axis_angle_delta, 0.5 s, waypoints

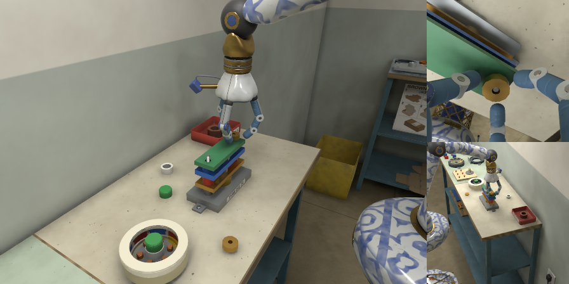R 529 52 123, 1 -1 -100, 4 -100 1, 40, tips 0 -29 145, 25 13 145, -24 13 145. Base. Camera 252 610 431, 46 -75 -47, -86 -52 0

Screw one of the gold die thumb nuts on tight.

position: 0.1 0.5 0.1; rotation: 0.99 0.09 0.11 0.7; gripper: 3.7; thumb: 0.0 0.3 0.1; index: -0.4 -0.1 0.1; middle: 0.4 -0.2 0.1
base: 0.0 0.0 0.0
